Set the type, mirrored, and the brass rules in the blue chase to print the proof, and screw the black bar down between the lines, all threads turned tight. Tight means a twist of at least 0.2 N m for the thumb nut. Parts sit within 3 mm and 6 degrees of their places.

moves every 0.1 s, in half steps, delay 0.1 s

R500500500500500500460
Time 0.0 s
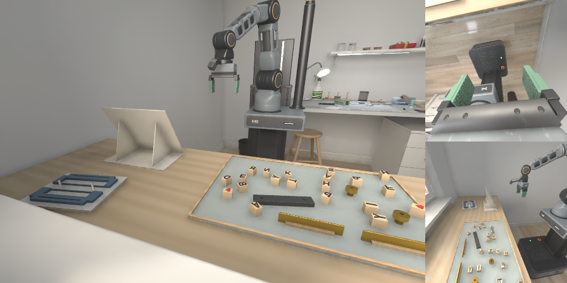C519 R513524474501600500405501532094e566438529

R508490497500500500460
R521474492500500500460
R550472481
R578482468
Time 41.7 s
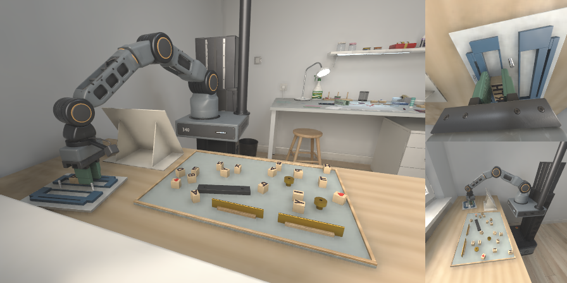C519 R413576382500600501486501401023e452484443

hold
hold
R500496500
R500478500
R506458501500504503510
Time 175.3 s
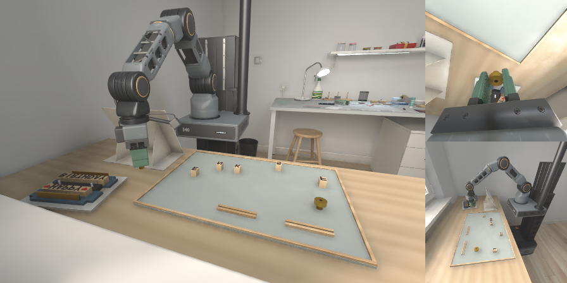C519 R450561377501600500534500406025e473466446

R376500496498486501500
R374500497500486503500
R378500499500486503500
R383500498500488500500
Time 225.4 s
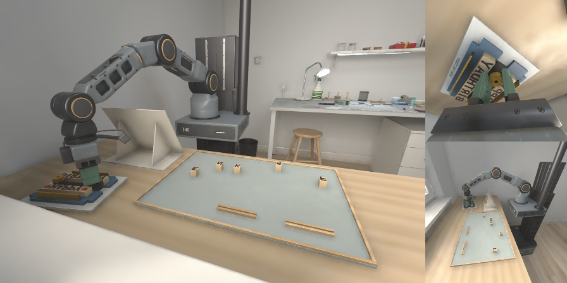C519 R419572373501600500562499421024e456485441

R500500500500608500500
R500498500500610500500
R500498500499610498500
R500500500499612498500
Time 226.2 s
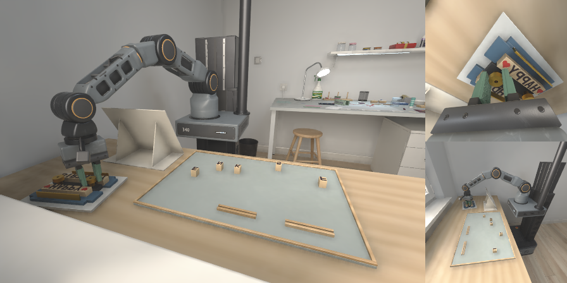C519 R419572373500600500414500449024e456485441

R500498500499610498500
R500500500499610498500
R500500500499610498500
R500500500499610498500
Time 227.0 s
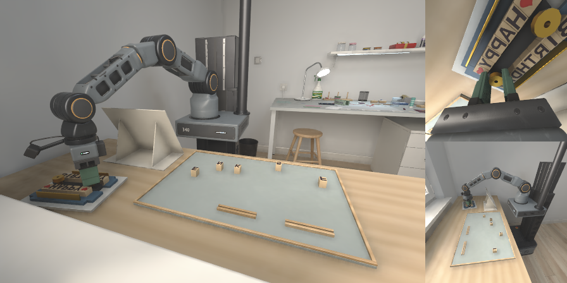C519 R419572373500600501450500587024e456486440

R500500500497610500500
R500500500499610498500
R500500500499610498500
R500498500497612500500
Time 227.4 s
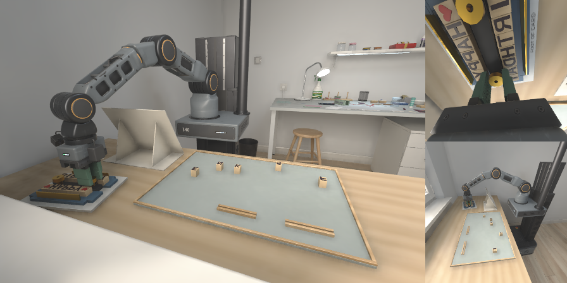C519 R419572373500600501542499591024e456486440

R500498500497610500500
R500500500497612500500
R500500500500610500500
R500500500500604500500
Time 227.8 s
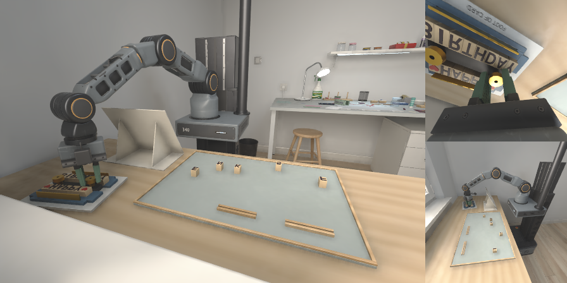C519 R419572373501600500596499529024e456486440

R500500500500564500500
hold
hold
hold
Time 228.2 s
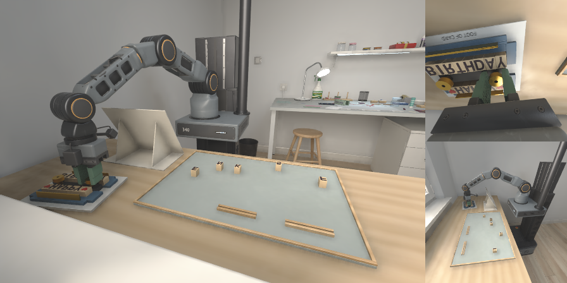C519 R419572373500600500600500490024e456486440

R500498500500500500510
R500498500500500500508
hold
hold
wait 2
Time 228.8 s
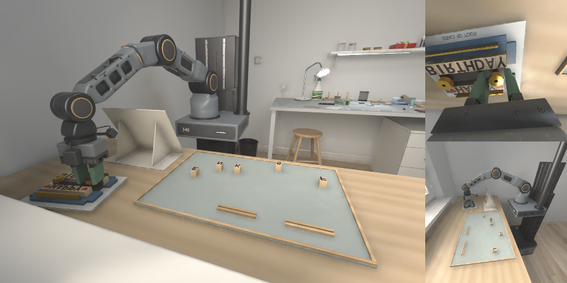C519 R419572373500600500600500491032e456485441

R500502500500474500500
R500502500500430500500
R500500500500400500500
R500500500500392500500
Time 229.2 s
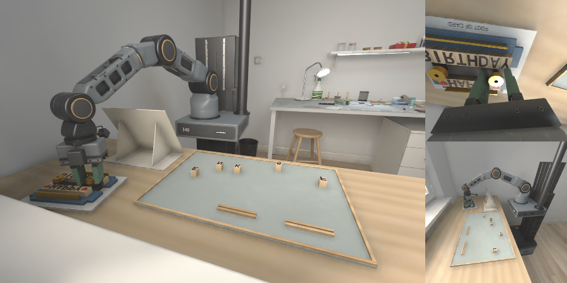C519 R419572373500600500594500535032e456486440

R500500500500388500500
R500500500500390500500
R500500500500390500500
R500500500500390500500
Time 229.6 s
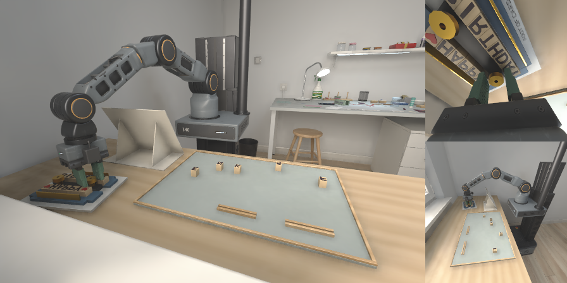C519 R419572373501600500536500593032e456486441

R500500500500388500500
R500500500500390500500
R500500500498390501500
R500500500498390501500
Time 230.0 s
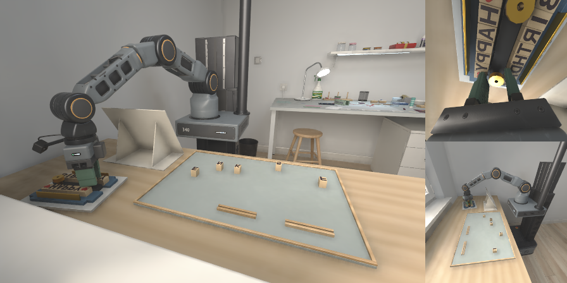C519 R419572373501600500454501589032e456485441

R500498500501390502500
R500498500501390502500
R500500500500390500500
R498500501500390500500
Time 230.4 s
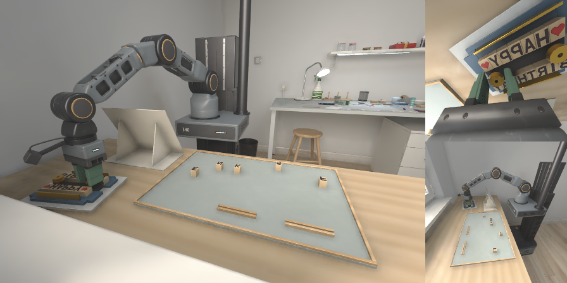C519 R419572373500600500406501534032e456485441

R500500500501390502500
R500500500501390502500
R500500500500390500500
R500500500500390500500
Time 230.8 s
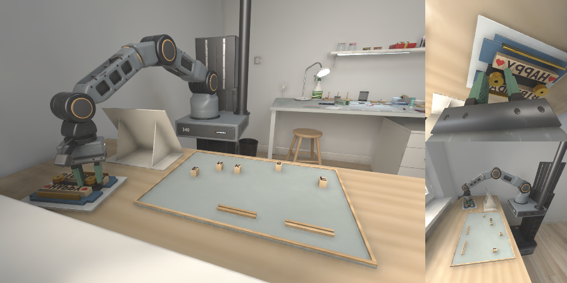C519 R419572373501600500418500443032e456486441

R500500500500390500500
R500500500500390500500
R500500500498392501500
R500500500498392501500
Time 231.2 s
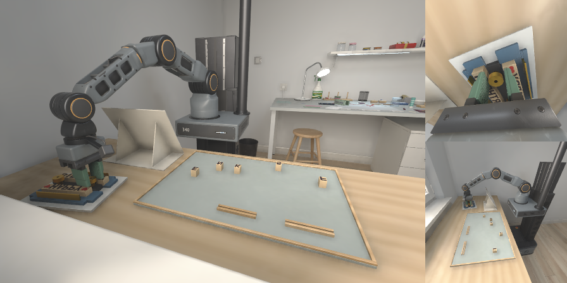C519 R419572373501600500488500401032e456485441

R500500500501390502500
R500500500501390502500
R500500500500416500468
R500500500500458500500
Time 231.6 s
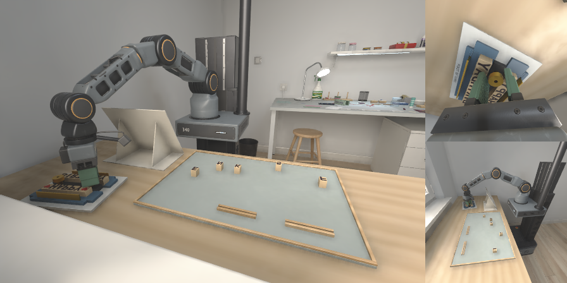C519 R419572373500600500556500417032e456486440

hold
hold
hold
hold
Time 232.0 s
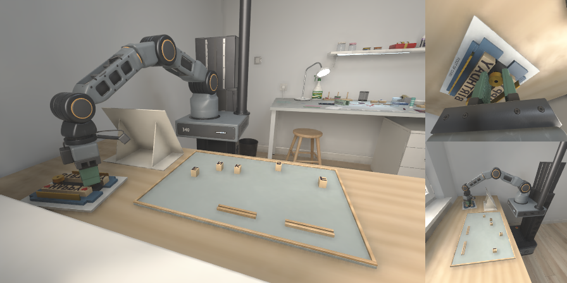C519 R419572373500600500564500423024e456486440

hold
hold
R500500500500526500500
R500500500500570500500
R500500500499600498500
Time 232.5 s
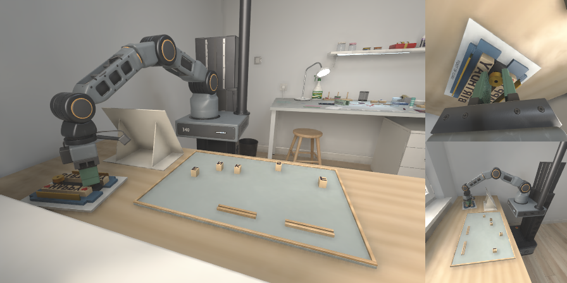C519 R419572373500600500542500409024e456486440

R500500500499608498500
R500500500500610500500
R500500500499610498500
R500500500499610498500
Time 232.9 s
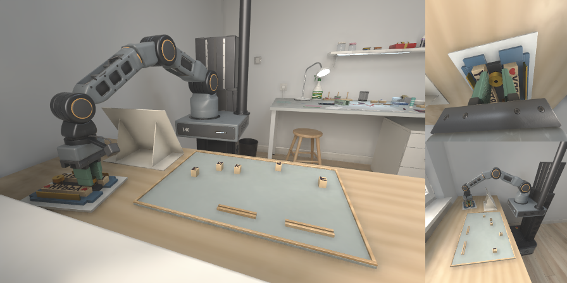C519 R419572373500600500461500408024e456486440

R500500500499610498500
R500500500500612500500
R500500500500610500500
R500500500499610498500
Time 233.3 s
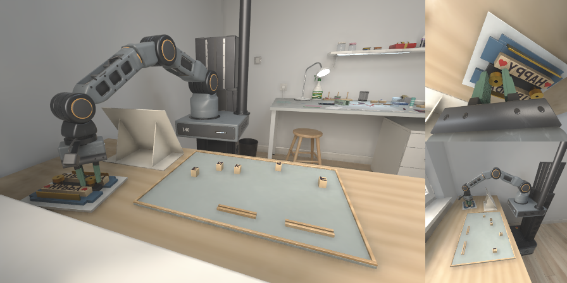C519 R419572374500600500405500468024e456486440

R500500500499610498500
R500500500500612500500
R500500500500610500500
R500500500499610498500
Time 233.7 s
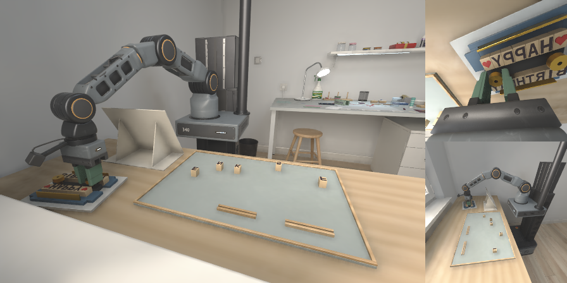C519 R419572374500600500408500540024e456486440

R500500500499612498500
R500500500499610498500
R500500500499610498500
R500500500499612498500
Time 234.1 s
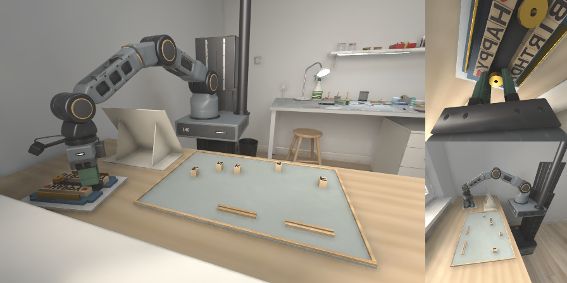C519 R419572373500600501480500598024e456486440

R500500500497610500500
R500500500497610500500
R500500500499610498500
R500500500499610498500
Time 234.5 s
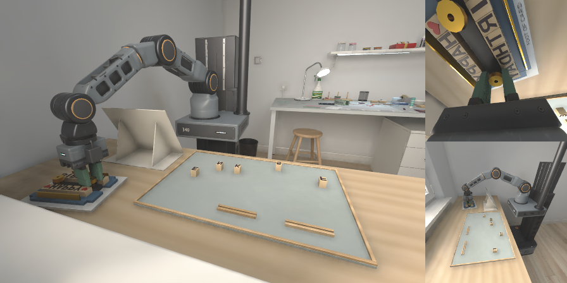C519 R419572373500600500560499580024e456486440

R500500500500610500500
R500500500500610500500
R500500500500610500500
R500500500500586500500
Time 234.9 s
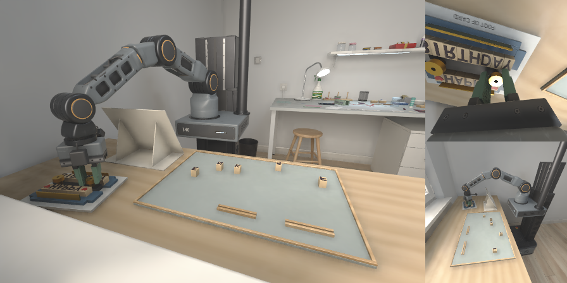C519 R419572373500600500600500509024e456486440

R500500500500542500500
hold
hold
R500500500500500500510
R500500500500500500508
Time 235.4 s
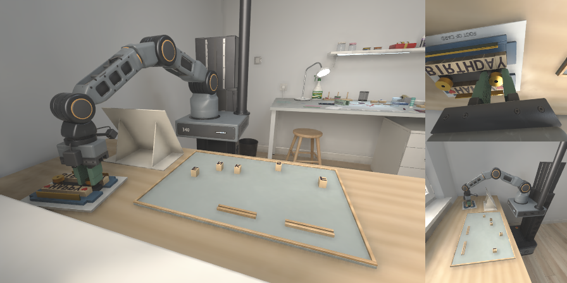C519 R419572373500600500600500491024e456486440

hold
hold
R500498500500492500500
R500498500500452500500
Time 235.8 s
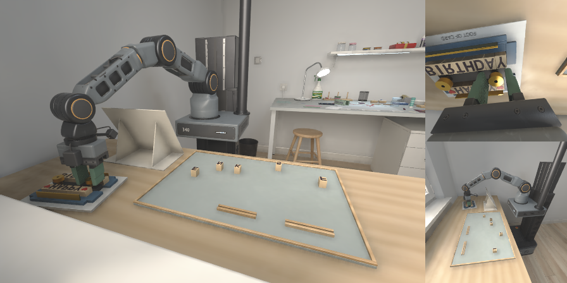C519 R419572373500600500600500491032e456486440

R500500500500412500500
R500500500500392500500
R500500500500390500500
R500500500500390500500
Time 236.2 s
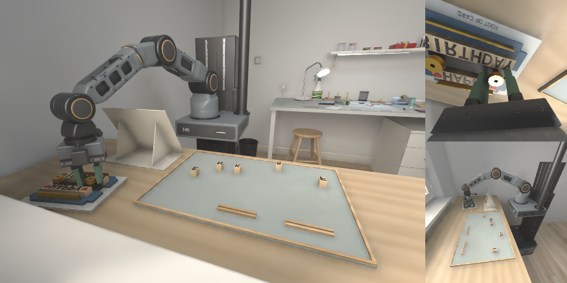C519 R419572373500600500584499554032e456486440

R500500500500390500500
R500500500500388500500
R498500501500390500500
R498500501500390500500
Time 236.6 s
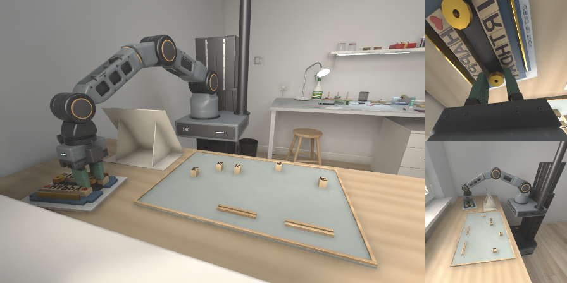C519 R419572373501600500525500597032e456486440

R500500500500390500500
R500500500500390500500
R500500500500388500500
R500500500498390501500
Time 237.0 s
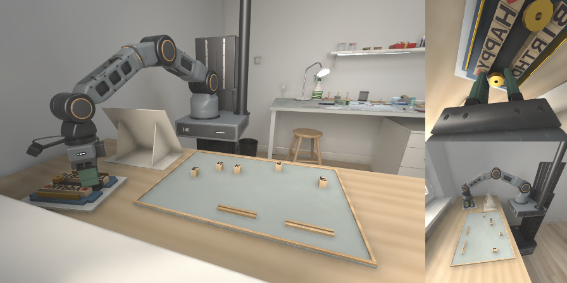C519 R419572373501600500436500577032e455486440

R500500500498390501500
R500500500501392502500
R500500500501390502500
R500500500500390500500
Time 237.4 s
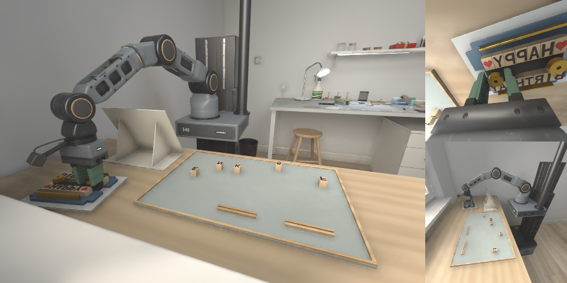C519 R419572373500600500400500504032e456486440

R500498500500388500500
R500500500501390502500
R500500500501390502500
R500500500500390500500
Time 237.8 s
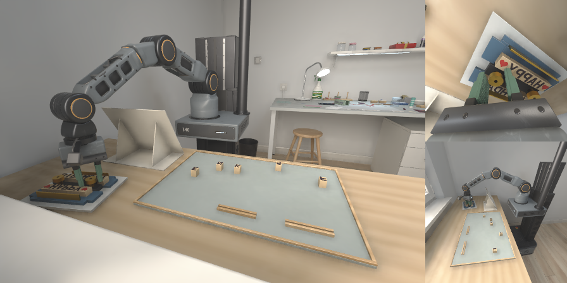C519 R419572373500600500424500435032e456486440

R500500500500390500500
R501500502500390500500
R501500502500388500500
R500500500498388501500
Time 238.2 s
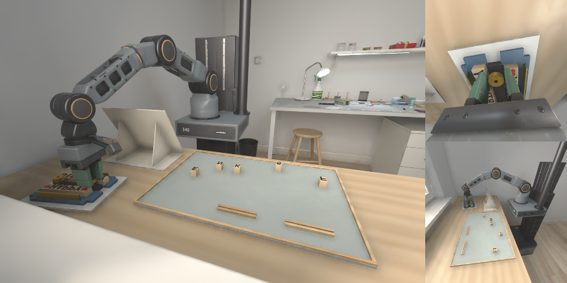C519 R419572374501600500508500400032e456486441

R499500498498396501468
R500498500500438500500
R500500500500478500500
R500500500
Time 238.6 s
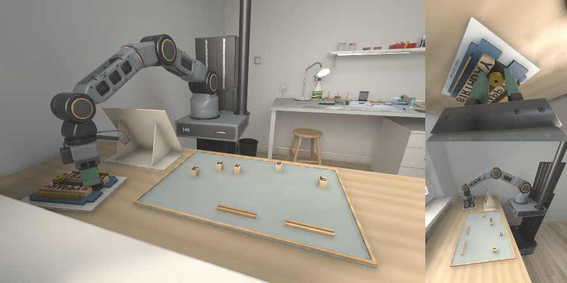C519 R419572373501600500564499423025e456485441

hold
hold
R500500500500508500500
R500500500500548500500
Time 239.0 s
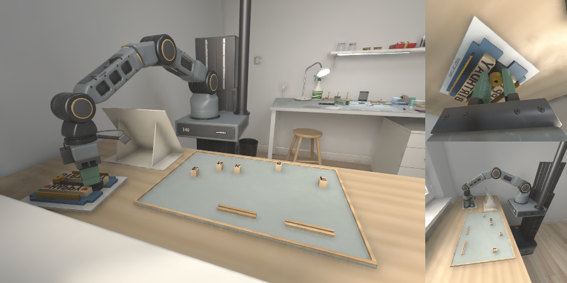C519 R419572373501600500563499423024e456485441

R500500500500590500500
R500500500500608500500
R500500500500608500500
R500500500499610498500
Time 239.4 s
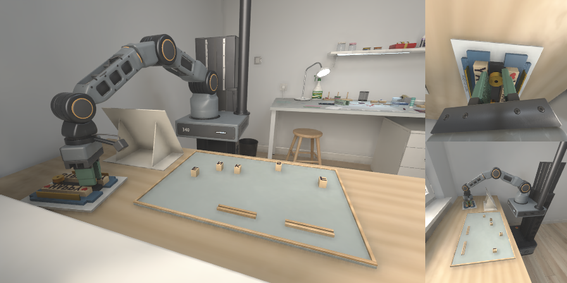C519 R419572373500600500492500400024e456485441

R500500500499612498500
R500500500499610498500
R500500500499610498500
R500500500499612498500
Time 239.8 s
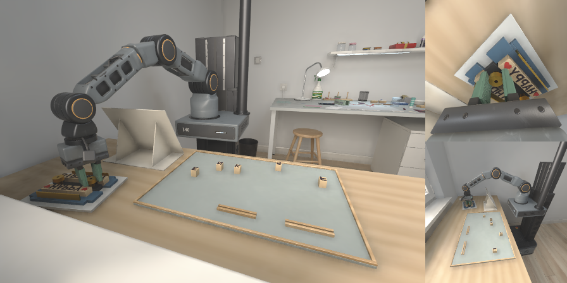C519 R419572373500600500420500440024e456485440

R500500500499610498500
R500500500499608498500
R500500500499610498500
R500500500499610498500
